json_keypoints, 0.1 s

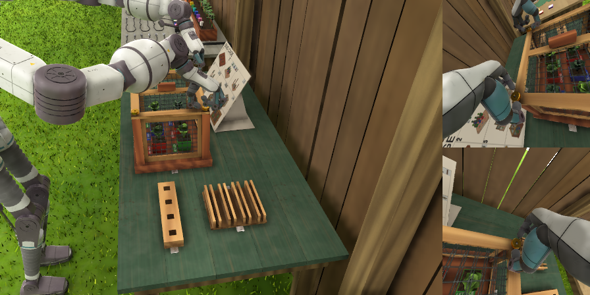R 787 -185 250, -1 -1 -100, 94 -34 -1, 21, tips 24 28 133, 25 87 135, 9 54 92. L 791 171 250, -1 1 -100, -50 86 1, 21, tips 24 -29 133, 25 -87 135, 9 -54 92. Base. Camera 576 -1374 939, 18 80 -58, 98 -20 3
{"right": {"points": [788.2, -184.5, 369.7, 767.0, -178.3, 250.0, 806.0, -192.4, 249.6], "thumb": [23.9, 28.5, 133.0], "index": [25.3, 86.8, 135.1], "middle": [8.7, 53.8, 91.7]}, "left": {"points": [792.0, 170.8, 370.5, 780.5, 189.3, 250.7, 801.3, 153.6, 250.3], "thumb": [24.0, -29.0, 133.3], "index": [25.1, -87.3, 135.0], "middle": [8.9, -54.1, 91.9]}, "base": [0.0, 0.0, 0.000]}

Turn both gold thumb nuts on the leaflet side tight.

{"right": {"points": [789.4, -186.6, 367.7, 767.0, -184.4, 248.0, 808.7, -186.8, 247.5], "thumb": [24.0, 28.8, 133.0], "index": [25.3, 86.9, 135.0], "middle": [8.7, 54.6, 92.7]}, "left": {"points": [790.5, 172.2, 368.5, 775.6, 186.2, 248.4, 805.9, 158.2, 248.5], "thumb": [24.1, -29.7, 133.2], "index": [25.0, -87.4, 134.9], "middle": [8.9, -54.2, 92.5]}}
